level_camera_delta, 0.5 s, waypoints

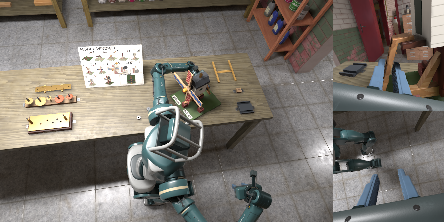R 437 1148 202, -5 92 39, 99 -1 15, 38. L 381 1350 906, 54 0 -84, -77 41 -50, 17. Base. Camera 1472, 6 88 46, 100 -7 0

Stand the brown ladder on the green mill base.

R500499500 L494500508500500500507 B500500500
